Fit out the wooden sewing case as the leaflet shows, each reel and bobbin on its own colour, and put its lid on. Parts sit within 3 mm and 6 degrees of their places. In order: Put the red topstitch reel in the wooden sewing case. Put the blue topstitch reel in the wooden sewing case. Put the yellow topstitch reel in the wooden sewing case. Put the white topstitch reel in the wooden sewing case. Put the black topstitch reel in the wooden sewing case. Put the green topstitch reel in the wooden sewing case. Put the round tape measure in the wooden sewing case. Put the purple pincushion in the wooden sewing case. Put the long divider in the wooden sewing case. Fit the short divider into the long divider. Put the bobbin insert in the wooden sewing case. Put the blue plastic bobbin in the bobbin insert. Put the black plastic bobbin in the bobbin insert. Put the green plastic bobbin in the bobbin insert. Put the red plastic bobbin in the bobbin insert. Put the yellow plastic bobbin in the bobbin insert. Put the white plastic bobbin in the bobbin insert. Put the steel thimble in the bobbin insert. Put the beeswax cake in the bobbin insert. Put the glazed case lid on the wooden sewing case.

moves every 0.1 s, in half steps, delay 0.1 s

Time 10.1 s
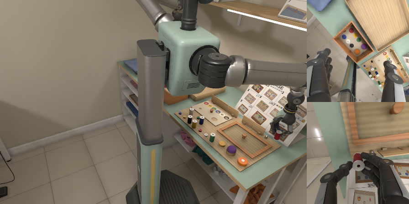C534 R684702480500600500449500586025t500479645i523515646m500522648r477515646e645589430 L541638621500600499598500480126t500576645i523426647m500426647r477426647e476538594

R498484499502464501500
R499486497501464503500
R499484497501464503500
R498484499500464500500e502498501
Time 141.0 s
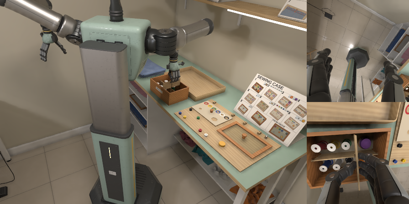C534 R541693611505599491554489417000t500490645i523507646m500506647r477506646e577584569 L341638585501600500565500576126t500576645i523426647m500426647r477426647e332539515

R501510498
R501510498
R501506496
hold
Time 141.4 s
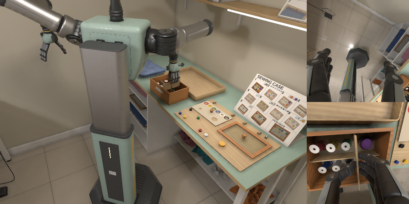C534 R541696611505599491554489417000t500490645i523507646m500506647r477506646e576585569 L341638585501600500565500576126t500576645i523426647m500426647r477426647e332539515

hold
hold
R503500499
R503506499501500503500
R501510498503500503500
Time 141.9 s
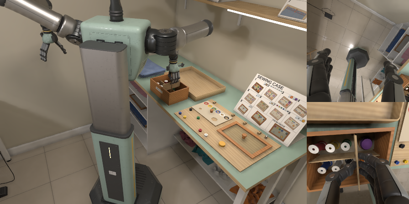C534 R541696611505599491554489417000t500490645i523507646m500506647r477506646e576585569 L341638585501600500565500576126t500576645i523426647m500426647r477426647e332539515

R501510498
R501508498
R501510498502500501500
R501510496
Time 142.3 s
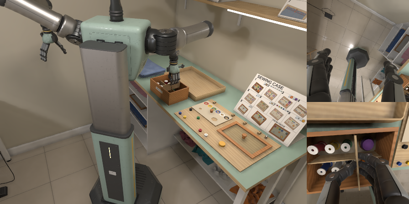C534 R541698611504600492554491416000t500490645i523507646m500506647r477506646e577587569 L341638585501600500565500576126t500576645i523426647m500426647r477426647e332539515

R501510496
R501510498
R501510498
R501510498
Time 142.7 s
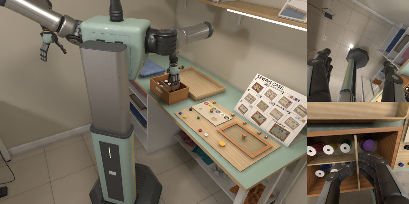C534 R541701611504600493554492416000t500490645i523507646m500506647r477506646e577588569 L341638585501600500565500576126t500576645i523426647m500426647r477426647e332539515

R501510498
R501510498
R501510496
R501510496
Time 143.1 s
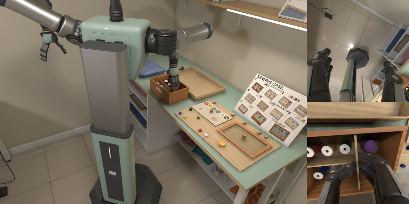C534 R541703612504600493554492416000t500490645i523507646m500506647r477506646e576590569 L341638585501600500566500576126t500576645i523426647m500426647r477426647e332539515

R501510498
R501510498
R501510498
R501510498
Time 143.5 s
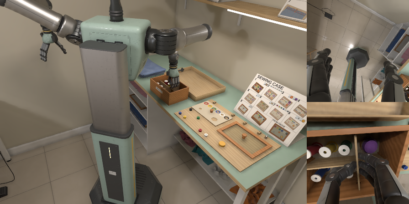C534 R541706611504600492554492416000t500490645i523507646m500506647r477506646e576592569 L341638585501600500565500576126t500576645i523426647m500426647r477426647e332539515

R501510498
R501510498m500490495r500495498
R501510498
R501510498
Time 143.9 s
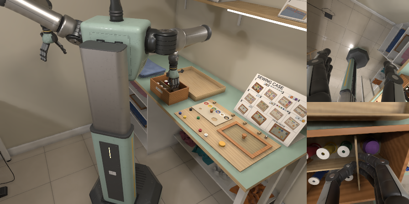C534 R541709611504600493554492416000t500490645i523507646m500506647r477506646e575593570 L341638585501600500565500576126t500576645i523426647m500426647r477426647e332539515

R501510498
R501508498
R499506497
hold
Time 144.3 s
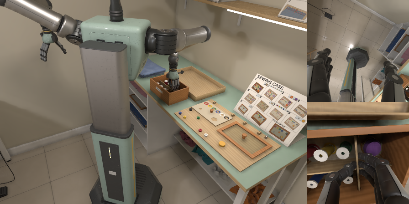C534 R541711612504600493554492416000t500490645i523507646m500506647r477506646e575595570 L341638585501600500566500576126t500576645i523426647m500426647r477426647e332539515

R501498498
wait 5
Rt500511495m500491496
R500500496t500505498i500498499m500496498r500498499
Rt500499500i500501500m500500501r500501500
Rm500501500
Rt500499500i500501500r500501500
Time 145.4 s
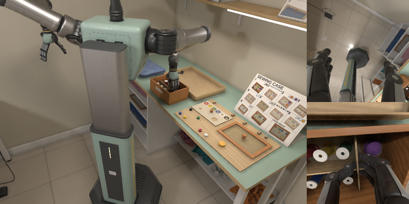C534 R541711612504600493554492416001t500489645i523508646m500508647r477508647e575595570 L341638585501600500565500576126t500576645i523426647m500426647r477426647e332539515

Rt500499500i500501500m500501499r500501500
Rt500498500i500502500r500502500
Rt500495500i500504500m500505500r500504500
R501498498t500494500m500504500
Rt500494500
Rt500495500m500501500
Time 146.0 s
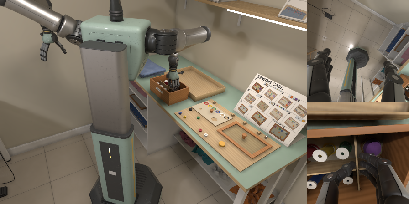C534 R541711611504600493554492416009t500485644i523512646m500512647r477511647e575595570 L341638585501600500566500576126t500576645i523426647m500426647r477426647e332539515

R499486497
R499466497i500501500m500501500r500501500
R505448493t500494500i500505500m500506500r500506500
R516436487t500491500i500508500m500509500r500509500
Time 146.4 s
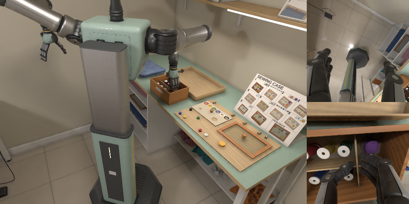C534 R541706611503600493554492416014t500481645i523513646m500513647r477512647e576593569 L341638585501600499565500576126t500576645i523426647m500426647r477426647e332539515

R534438472500504500500t500491500i500511500m500512500r500512500
R554450452500508500500t500495500
R571468437501516503500
R579480432501524503500
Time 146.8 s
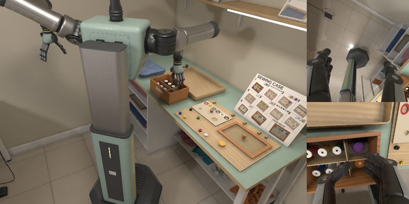C534 R550695604503600493551492414033t500473645i523523646m500524647r477524647e584585561 L340638585501600499565500576126t500576645i523426647m500426647r477426647e332539515

R583488429502528501500
R580492430504530501500e547492402
R580496430504530501500
R580498430504530500500
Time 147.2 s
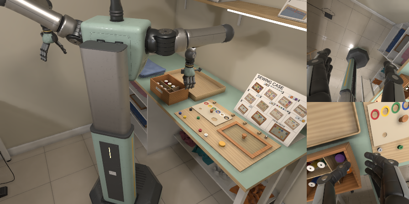C534 R566692591501600495534495406035t500473645i523525646m500525647r477525647e597584539 L341638585501600500566500576126t500576645i523426647m500426647r477426647e332539515

R579500427503530499500
R580500430503530499500
R579506432504530500500
R580512430504530500500
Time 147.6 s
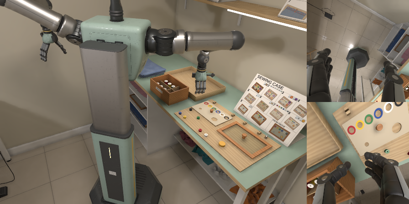C534 R586693574500600498508498400035t500473645i523525646m500525647r477525647e603585516 L341638585501600500565500576126t500576645i523426647m500426647r477426647e332539515

R575520432503528499500
R571532437503524499500
R558546447503518499500
R545558459501510498500
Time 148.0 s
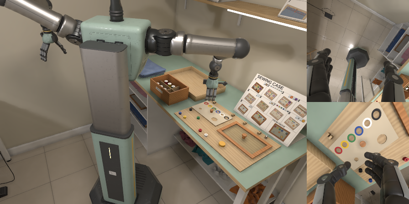C534 R602699559500600501488501401035t500473645i523525646m500525647r477525647e603589497 L341638585501600500565500576126t500576645i523426647m500426647r477426647e332539515

R529556475500504500500
R511546487
R501528496
R499510497501500498500
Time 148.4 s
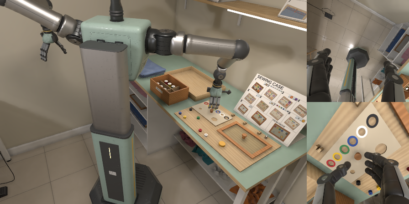C534 R607710555499600500485500401035t500473645i523525646m500525647r477525647e603591497 L341638585501600500566500576126t500576645i523426647m500426647r477426647e332539515

hold
hold
hold
hold
hold
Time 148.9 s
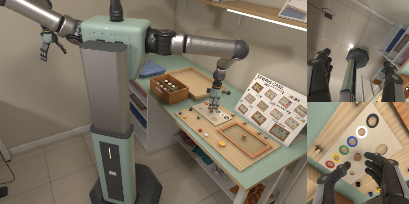C534 R607711555500600501485501401035t500473645i523525646m500525647r477525647e603591497 L341638585501600500566500576126t500576645i523426647m500426647r477426647e332539515

R497498501
hold
hold
R499500497
R500512496
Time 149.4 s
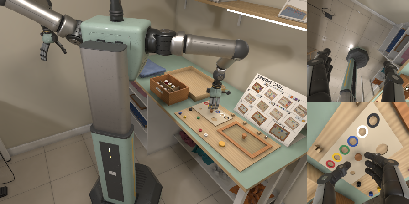C534 R607711555500600501485501401035t500473645i523525646m500525647r477525647e603591498 L341638585501600500565500576126t500576645i523426647m500426647r477426647e332539515

R501524496
R501534496e499514515
R501538496e500518517
R500530496e500514517
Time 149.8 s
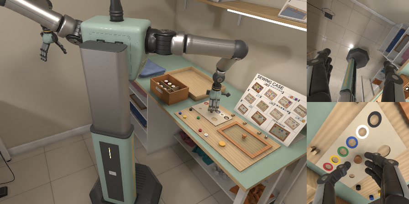C534 R607716555500600501485501401035t500473645i523525646m500525647r477525647e603592500 L341638585501600500565500576126t500576645i523426647m500426647r477426647e332539515

R500518500e500510513
R499508497
R499502497500500500500
hold
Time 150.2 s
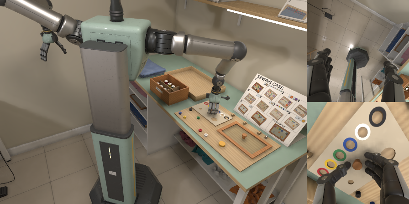C534 R607721555500600501485501401035t500473645i523525646m500525647r477525647e603594503 L341638585501600500565500576126t500576645i523426647m500426647r477426647e332539515

Rt500501500i500499500m500498500r500498500
Rt500505500i500495500m500494500r500494500
Rt500508500i500492500m500491500r500491500
Rt500511500i500489500m500489500r500489500
Rt500509500i500495500m500494500r500494500
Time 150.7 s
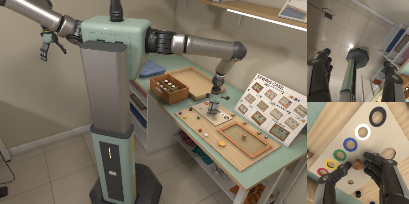C534 R607721555500600500485500401027t500476645i523521646m500521647r477521647e603594503 L341638585501600500566500576126t500576645i523426647m500426647r477426647e332539515

Rt500499500i500495500m500495500r500495500
Rt500502499i500500499m500498499r500499499
Rt500507497i500497499m500495498r500496498
Rt500514494i500495498m500493497r500494497
Rt500515494i500495498m500492497
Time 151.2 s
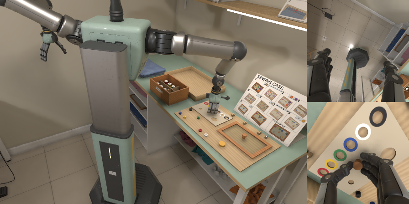C534 R607721555500600500485500401017t500481645i523514646m500516647r477512646e603594503 L341638585501600500566500576126t500576645i523426647m500426647r477426647e332539515

R499494497i500495499m500491497r500495499
R498476499i500497499m500489496
R497456501t500511496
R492432505i500498500m500486496
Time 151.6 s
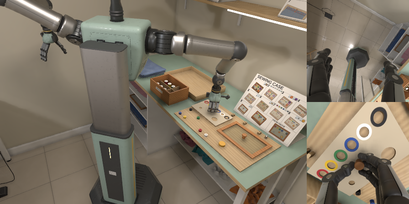C534 R607718555500600500485500401015t500485643i523509644m500518647r477507644e603594502 L341638585501600500565500576126t500576645i523426647m500426647r477426647e332539515

R482414514
R466416528
R453428540t500510496m500485495r500498499
R440442552
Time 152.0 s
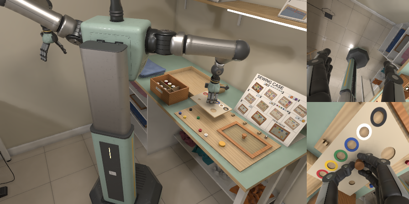C534 R602701559500600501485501401015t500486644i523507644m500518648r477506644e603591496 L341638584501600500565500576126t500576645i523426647m500426647r477426647e332539515

R428456561
R421472567
R419484568e499498587
R416492569e493496598
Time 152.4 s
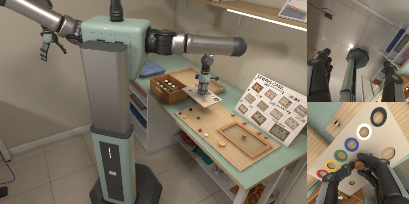C534 R589693571500600501485501401015t500486644i523507644m500518648r477505643e603590506 L341638585501600500565500576126t500576645i523426647m500426647r477426647e332539515

R416494569
R416496569
R418498570
R418498570500498500500
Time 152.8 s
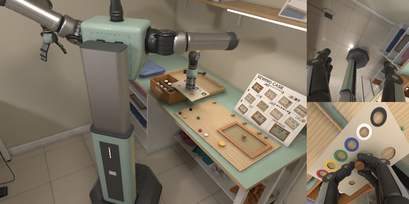C534 R568692589500600500485500401015t500486644i523507644m500518648r477505643e601590528 L341638585501600500566500576126t500576645i523426647m500426647r477426647e332539515

R416498569i500499499m500484494
R416498569e454500594
R419498568
R423496567
